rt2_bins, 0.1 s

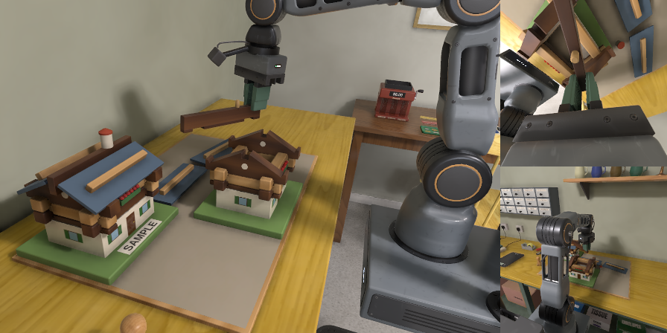R 463 18 1087, 6 1 -100, 88 -48 5, 11. Base. Camera 254 710 1289, 26 -86 -44, -95 -32 6

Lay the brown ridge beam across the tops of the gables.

0 125 116 122 126 130 154 255 128 128 128
